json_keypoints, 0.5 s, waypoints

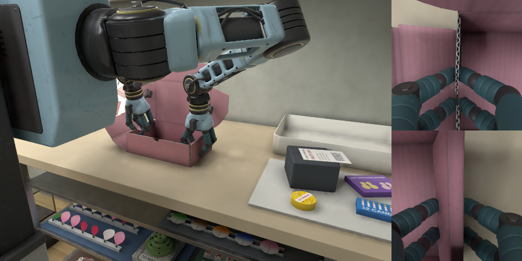R 445 -167 881, 11 1 -99, -2 -100 -1, 19, tips 19 -25 130, 19 10 131, -19 10 131, -19 -26 131. L 464 75 904, 22 -1 -98, -3 -100 0, 0, tips 19 6 131, 19 -6 131, -19 -6 128, -19 8 129. Base. Camera -280 -494 1223, 85 41 -33, 43 -90 1
{"right": {"points": [431.5, -167.4, 1000.7, 445.1, -147.2, 881.6, 444.3, -186.3, 881.3], "thumb": [18.6, -25.0, 130.5], "index": [18.6, 10.3, 131.0], "middle": [-18.6, 10.4, 130.5], "ring": [-18.6, -26.5, 130.8]}, "left": {"points": [437.3, 75.8, 1021.0, 463.3, 65.0, 903.9, 463.8, 85.0, 903.9], "thumb": [19.3, 6.2, 130.6], "index": [18.6, -6.1, 131.0], "middle": [-18.6, -5.8, 128.4], "ring": [-18.6, 8.2, 128.7]}, "base": [0.0, 0.0, 0.000]}

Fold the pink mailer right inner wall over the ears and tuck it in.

{"right": {"points": [432.3, -167.9, 993.8, 445.5, -157.5, 874.5, 445.1, -177.5, 874.4], "thumb": [18.5, 2.0, 119.8], "index": [18.6, -28.7, 104.1], "middle": [-18.6, -26.7, 105.5], "ring": [-18.6, 14.1, 111.7]}, "left": {"points": [439.0, 75.4, 1016.9, 463.4, 65.0, 899.5, 463.9, 85.0, 899.5], "thumb": [18.8, -17.2, 117.2], "index": [18.6, 31.0, 101.5], "middle": [-18.6, 7.4, 121.5], "ring": [-18.6, -3.0, 123.4]}, "base": [0.0, -0.1, 0.000]}
